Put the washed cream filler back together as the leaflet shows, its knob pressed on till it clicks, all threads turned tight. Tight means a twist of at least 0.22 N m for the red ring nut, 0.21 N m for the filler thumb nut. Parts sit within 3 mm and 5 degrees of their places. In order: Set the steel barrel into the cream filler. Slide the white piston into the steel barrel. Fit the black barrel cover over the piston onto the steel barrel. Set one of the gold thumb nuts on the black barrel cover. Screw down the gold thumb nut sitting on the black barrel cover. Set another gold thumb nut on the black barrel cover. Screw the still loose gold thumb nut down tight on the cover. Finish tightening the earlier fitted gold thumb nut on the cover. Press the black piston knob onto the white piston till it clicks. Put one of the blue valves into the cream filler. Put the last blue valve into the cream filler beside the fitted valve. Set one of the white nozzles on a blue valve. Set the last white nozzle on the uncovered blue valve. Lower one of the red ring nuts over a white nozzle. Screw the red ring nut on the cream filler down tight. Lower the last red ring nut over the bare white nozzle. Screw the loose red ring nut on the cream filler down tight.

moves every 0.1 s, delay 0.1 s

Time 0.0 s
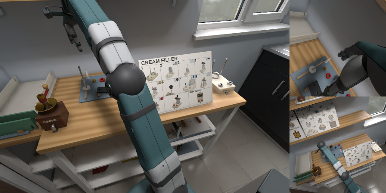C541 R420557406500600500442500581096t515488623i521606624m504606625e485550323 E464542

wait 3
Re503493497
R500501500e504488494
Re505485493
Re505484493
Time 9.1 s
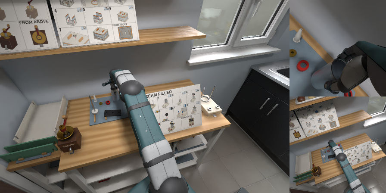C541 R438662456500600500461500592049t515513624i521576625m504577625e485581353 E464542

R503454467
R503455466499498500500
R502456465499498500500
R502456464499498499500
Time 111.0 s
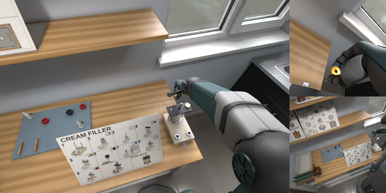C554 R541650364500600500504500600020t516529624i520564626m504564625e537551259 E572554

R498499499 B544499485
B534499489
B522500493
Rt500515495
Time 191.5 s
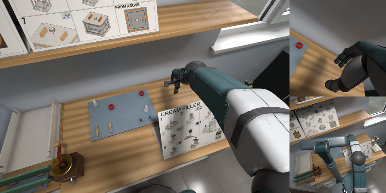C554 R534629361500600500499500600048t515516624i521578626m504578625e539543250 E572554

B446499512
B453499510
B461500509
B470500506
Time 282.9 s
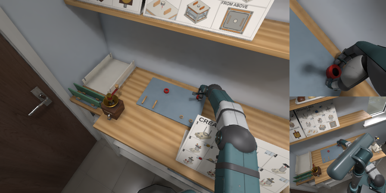C554 R592691390500600500529500596039t515519624i521573625m505574625e563601285 E572554

Rt500504500m500496500
Rt500501500i500499500m500496500
Ri500501500m500501500
Rt500507499i500497500m500499500
Rt501513497i500493499m500498499
Rt501514497i500492498m500496499
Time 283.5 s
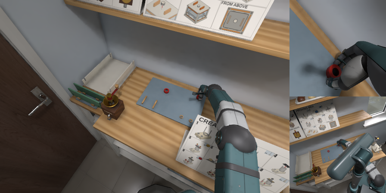C554 R592691390500600500529500596035t515522624i521571625m505571625e563601285 E572554

Rt501514497i499491498m500494498
hold
Ri499491498
hold
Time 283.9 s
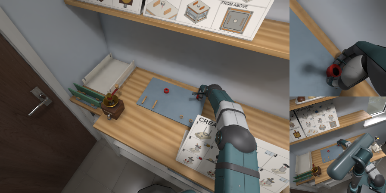C554 R592691390500600500529500596032t515524624i521570625m504571625e563601285 E572554

Rt501514497i500490498
hold
R500493500t501515497m500494499
R500482500
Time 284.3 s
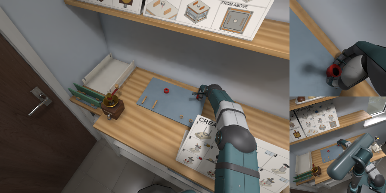C554 R592690390500600500529500596032t515523624i521569625m504571625e563601285 E572554

R496470499500499500500
R489462497500498500500
R481456495500497500500
R475452494500497500500
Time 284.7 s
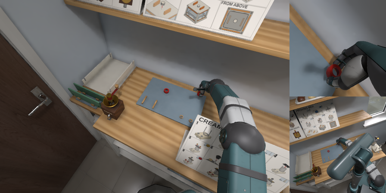C554 R589678390500600500528499596031t515523624i521569625m504570625e562592283 E572554

R475455494499497500500
R480464495499497500500
R487478498
R494491499
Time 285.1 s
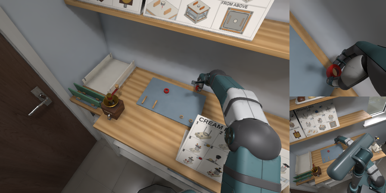C554 R580661387500600500523500597031t515523624i521569625m504570625e557578279 E572554

hold
hold
hold
R500500500500500500500 B498500493
B496500480
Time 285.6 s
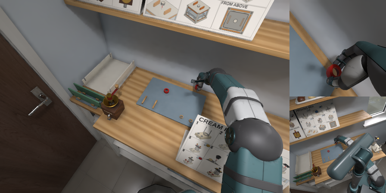C554 R579660387500600500523500597031t515523624i521569625m504570625e557576278 E572554

B493500464
R501500499 B490500451
R502500499 B488501440
B486501430
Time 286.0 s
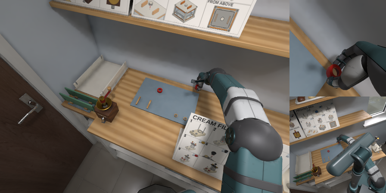C554 R579660387500600500523500597031t515523624i521569625m504570625e557576278 E572554

B485501425
B484501423
R500499500 B484501423
B485501427
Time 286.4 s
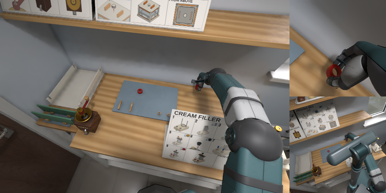C554 R580660387500600500523500597031t515523624i521569625m504570625e557576278 E572554

B486501433
B488501442
R499500499 B491501454
B494500467
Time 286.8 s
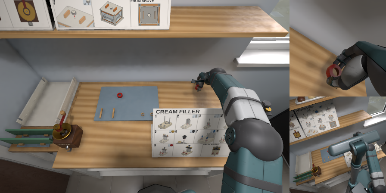C554 R580660387500600500523500597031t515523624i521569625m504570625e557576278 E572554

R500500500 B496500482
R499500501 B502500492
B513500491
B527500482
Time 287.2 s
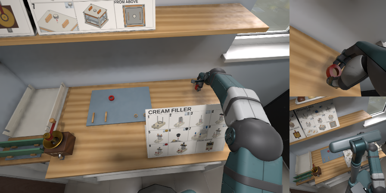C554 R579660387500600500523500597031t515523624i521569625m504570625e557576278 E572554

B540499471
B551499463
R501500500 B559498458
R501500500 B563498455
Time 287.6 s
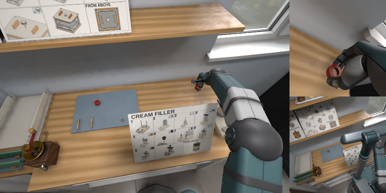C554 R580660387500600500523500597031t515523624i521569625m504570625e557576278 E572554

R502500499 B564497453
B561498456
B555498461
B544499469
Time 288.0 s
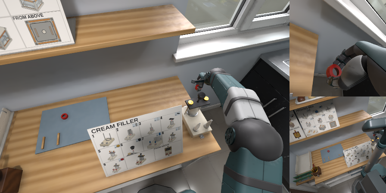C554 R579660387500600500523500597031t515523624i521569625m504570625e556576278 E572554

B532499477
R498499499 B518500488
R496498499
R497499500
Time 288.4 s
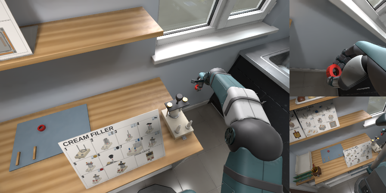C554 R579660387500600500523500597031t515523624i521569625m504570625e556576278 E572554

hold
hold
hold
hold
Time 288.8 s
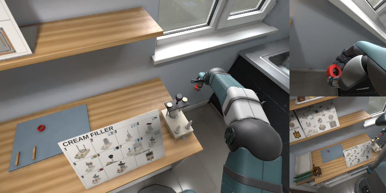C554 R579660387500600500523500597031t515523624i521569625m504570625e556576278 E572554

hold
hold
hold
R497495487
